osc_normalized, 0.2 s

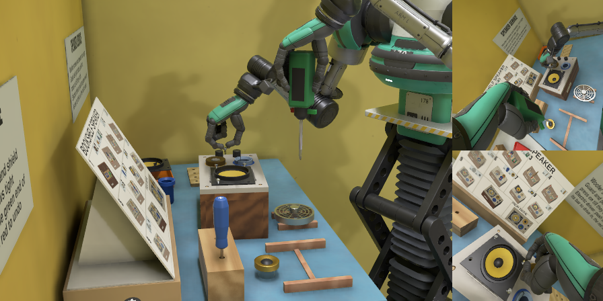R 424 -260 189, 0 0 -100, 94 -34 0, 0, tips 18 36 106, 19 54 108, 7 44 64, -10 42 58, -21 41 52. L 418 29 395, 0 0 -100, -48 88 0, 36, tips 16 -21 124, 21 -71 126, 4 -71 125, -12 -68 122, -28 -66 109. Base. Camera 1107 858 593, -50 -81 -30, -85 53 -2

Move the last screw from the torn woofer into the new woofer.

[0.004, 0.285, 0.005, -0.004, 0.000, 0.168, 1.00, 0.000, 0.000, 0.000, 0.000, 0.000, 0.000, 0.000, 0.000, 0.000, 0.000, 0.000, 0.000, 0.000, 0.000, 0.000, 0.000, 0.000, 0.000, 0.000, 0.000, 0.000, 0.57, 0.000, 0.000, 0.000, 0.000, 0.000, 0.000, 0.000, 0.000, 0.000, 0.000, 0.000, 0.000, 0.000, 0.000, 0.000, 0.000, 0.000, 0.000]
